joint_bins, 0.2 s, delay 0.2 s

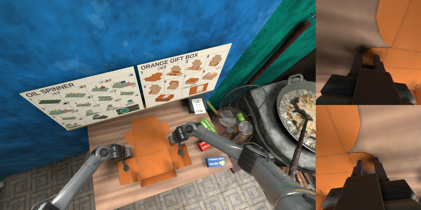R joints 20 26 -60 68 -47 -39 93, 353 -151 865, -1 12 -99, 5 -99 -12, 33. L joints 14 27 -53 73 -45 -43 93, 335 163 865, 1 -12 -99, 6 -99 12, 32. Torso joints 732. Base. Head -12 66. Camera 218 -13 1842, 40 -9 -91, -21 -98 0

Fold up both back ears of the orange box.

127 130 132 140 118 121 138 83 127 129 133 140 117 121 138 82 128 128 128 128 128 128
